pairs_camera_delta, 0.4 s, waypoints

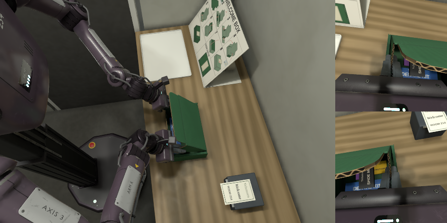R 55 148 873, 70 24 67, 7 92 -40, 2. L 33 -36 958, 70 23 68, 15 88 -45, 2. Base. Camera 1775, -3 -42 -91

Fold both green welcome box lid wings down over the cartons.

R: position x=-5 y=-2 z=-4 rotation rx=-0.2 ry=+0.1 rz=+0.0 grip=+20 | L: position x=+0 y=+0 z=+0 rotation rx=+0.0 ry=+0.3 rz=-0.1 grip=-2 | base forward=+0 left=+0 turn_left=+0.0
